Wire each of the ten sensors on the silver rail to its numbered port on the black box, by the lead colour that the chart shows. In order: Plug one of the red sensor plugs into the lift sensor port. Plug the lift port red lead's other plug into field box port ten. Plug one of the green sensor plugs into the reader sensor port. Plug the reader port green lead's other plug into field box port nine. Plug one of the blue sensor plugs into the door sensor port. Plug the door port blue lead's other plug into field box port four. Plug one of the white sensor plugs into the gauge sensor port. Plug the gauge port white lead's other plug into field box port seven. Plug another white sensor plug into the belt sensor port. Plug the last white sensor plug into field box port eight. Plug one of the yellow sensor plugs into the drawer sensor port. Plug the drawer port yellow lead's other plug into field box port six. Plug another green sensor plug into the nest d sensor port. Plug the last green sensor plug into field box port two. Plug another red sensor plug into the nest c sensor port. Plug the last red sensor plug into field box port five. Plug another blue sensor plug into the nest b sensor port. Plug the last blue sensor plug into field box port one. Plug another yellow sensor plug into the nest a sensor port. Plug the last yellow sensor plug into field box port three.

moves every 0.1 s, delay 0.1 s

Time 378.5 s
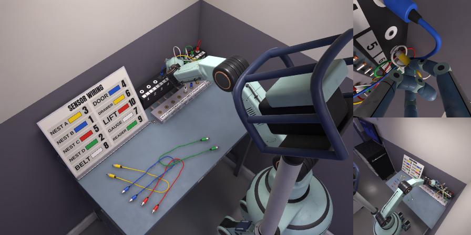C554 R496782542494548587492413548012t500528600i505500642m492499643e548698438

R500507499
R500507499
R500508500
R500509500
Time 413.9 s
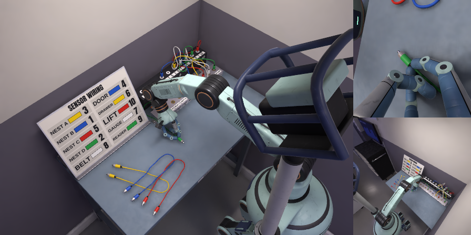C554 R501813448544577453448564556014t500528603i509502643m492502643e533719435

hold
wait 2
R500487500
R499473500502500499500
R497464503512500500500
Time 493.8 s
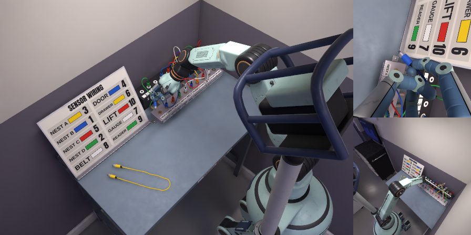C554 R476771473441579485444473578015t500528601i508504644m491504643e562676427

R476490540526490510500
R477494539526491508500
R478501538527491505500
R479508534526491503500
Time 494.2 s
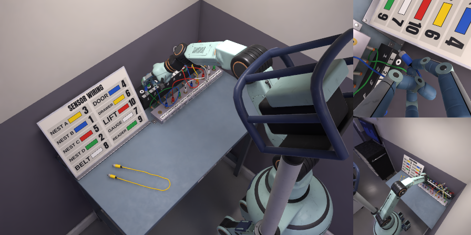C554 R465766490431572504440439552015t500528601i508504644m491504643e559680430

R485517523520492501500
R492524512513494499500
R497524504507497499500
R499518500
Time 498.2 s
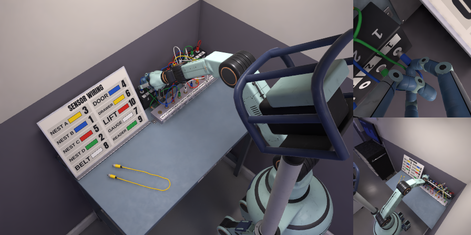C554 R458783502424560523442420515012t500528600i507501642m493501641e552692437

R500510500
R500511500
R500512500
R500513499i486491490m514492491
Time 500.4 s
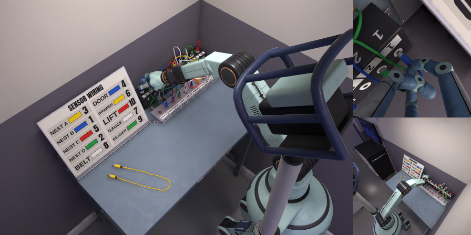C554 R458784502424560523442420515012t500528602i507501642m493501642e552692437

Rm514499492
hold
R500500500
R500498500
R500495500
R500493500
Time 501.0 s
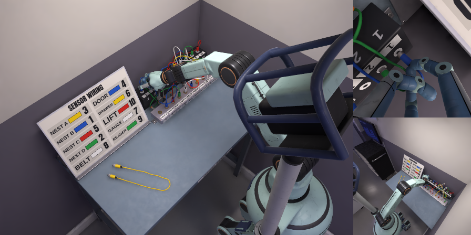C554 R458784502424560523441420515012t500528600i507501642m493501642e552692437

R500492500
hold
hold
hold
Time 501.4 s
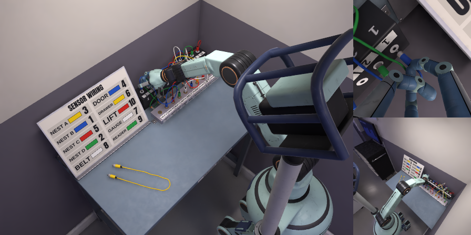C554 R458781502424560523442420515012t500528600i507501641m493501642e553691436

hold
R501501499500500502500
R502503499501500504500
R503503500501500506500
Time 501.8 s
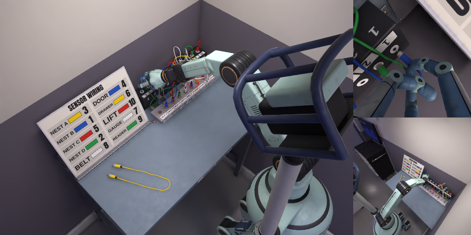C554 R458781502423559523443419515012t500528600i507501641m493501642e553691436

R503503500501500506500
R502504500
R501505500
R500505500
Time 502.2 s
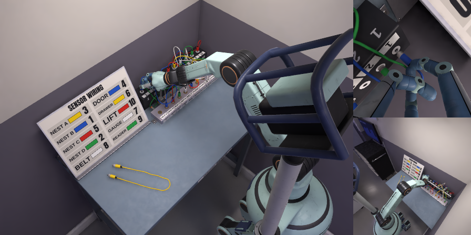C554 R459783502419554524448416514012t500528600i507501641m493501642e553692437

R501505500
R501506500
R501507500
R501508500
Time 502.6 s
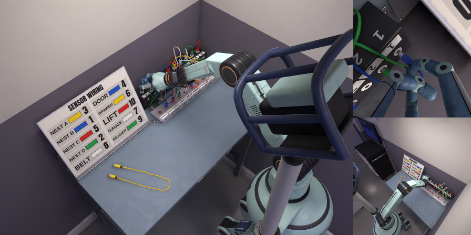C554 R459784502419553524449415514013t500528600i507503642m493503642e553692438

R500509500
R500510500i487494491m514495491
R500511500t500500501
R500512500m513493491
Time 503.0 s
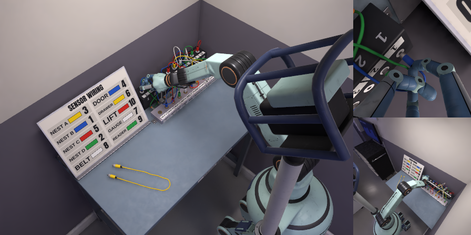C554 R460785501419553524449415514015t500528600i507506642m493506642e553693438

R500513500t500500502i486491490
R501511500
R501513500
R500514500
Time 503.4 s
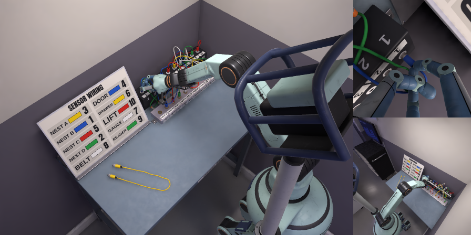C554 R460786501418552524449415513016t500528602i507507643m493507643e552694439

R500515501t500500498
R500515501
hold
hold
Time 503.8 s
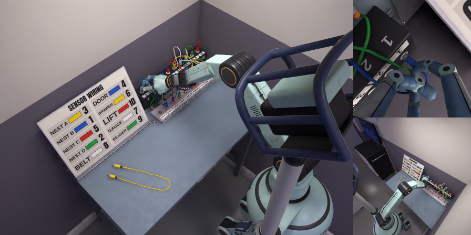C554 R460787501418552524450414513020t500528601i507510643m493510643e552694439

Rt500500501
hold
R498513501
R498509501
R498505501
R497500502
R497496501
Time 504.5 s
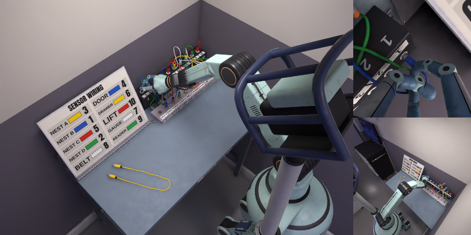C554 R460787501418552524449415513018t500528602i507508643m493508643e552694439

R498496501t500500498i486492490m513493491
R499496501t500500499i486495491m514497492
Ri485498491
Rt500500501m513500493
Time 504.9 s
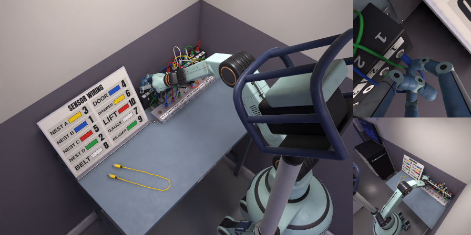C554 R459785502419554524448416514012t500528600i507501641m493501641e553693438

Rt500500502i485499492
hold
Ri504503500m492505502
Ri508505499m491505500
Rt500500498m492505499
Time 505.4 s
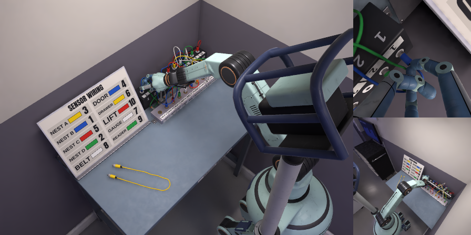C554 R459785502419554524448416514014t500528602i508502641m492502641e553693438

Ri511506502m489506502
Ri505504504m495504504
Ri500502504m500502504
Ri497500503m502501503
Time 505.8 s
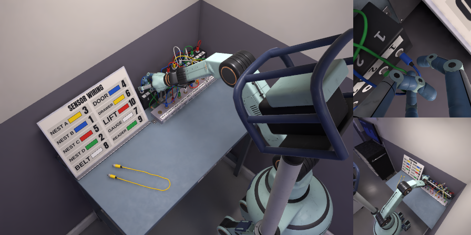C554 R459784502419554524448416514027t500528600i517508642m484507642e553693438

Rt500500501i498500502m501501502
Rt500500502i499500502m500501502
hold
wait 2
R512496496
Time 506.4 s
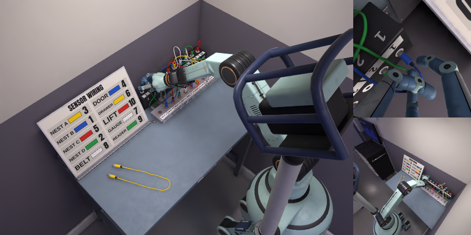C554 R459785502419554524448416514026t500528602i516508647m486508646e553693438

R526492492
R536488488501499499500
R540486485502496497500
R532489480504488491500
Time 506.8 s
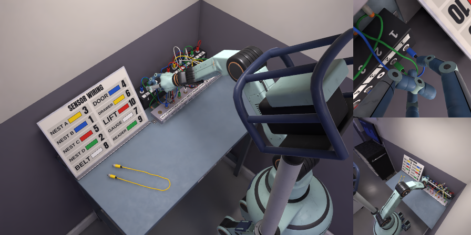C554 R471781498419554524447416512026t500528602i515508647m486509646e558686436

R518494476506481485500
R509497473509479482500
R503498470510478482500
R499500469510478483500
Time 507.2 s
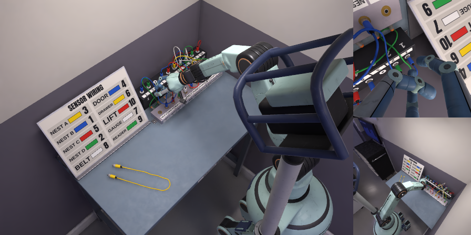C554 R479778487428568511431429487026t500528602i515508647m486509646e564677430

R496501468511478484500
R495502468512478484500
R494503468513479485500
R492503468513479486500
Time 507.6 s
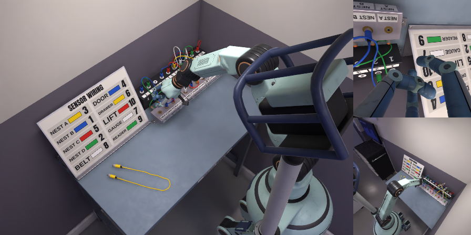C554 R478779475442581503426449457026t500528602i515508647m486509646e562674424

R492503468514479486500
R491504468515479487500
R491504467515478488500
R490505467515478489500
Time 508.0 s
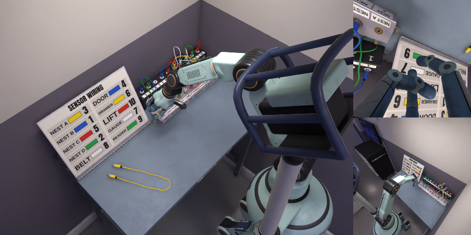C554 R475780461457590506437475426026t500528602i515508647m486509646e559672416

R490505468516478490500
R489506469516477491500
R489506469516477492500
R489506469516477493500
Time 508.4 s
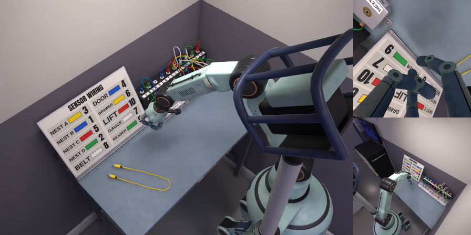C554 R470783445468593517468507405026t500528602i515508647m486509646e554671408

R488506469516477494500
R487507469515477495500
R487509469515476496500
R487509470515476497500
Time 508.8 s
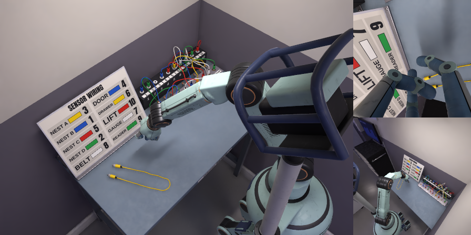C554 R466785433468591527499528404026t500528602i515508647m486509646e550672401

R486509471514475498500
R486510471514475498500
R485511471514475499500
R484512473512474500500
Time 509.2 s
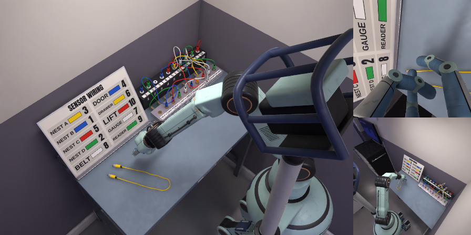C554 R459790418459585534538550422026t500528602i515508647m486509646e545674394

R483514474512474500500
R481515478512474500500
R479517481510474501500
R480519489508479501500
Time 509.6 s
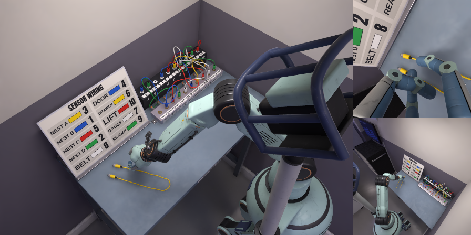C554 R451796407446579530564561453026t500528602i515508647m486509646e540678390

R483519498506485501500
R486516503503492500500
R490512504
R495506502
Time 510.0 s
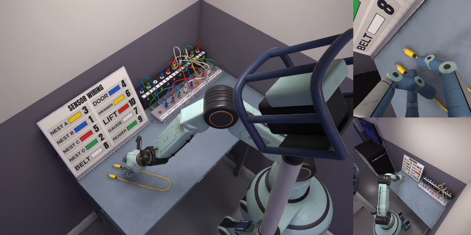C554 R444804405441577525571564470026t500528602i515508647m486509646e533685391

R498501501500500501500
hold
hold
R498503501500499500500
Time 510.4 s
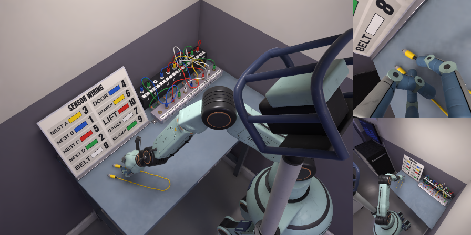C554 R443805406441576525570564470026t500528602i515508647m486509646e532687391

R496506503500498500500
R495508504500498500500
R494508504500498500500
R494508503
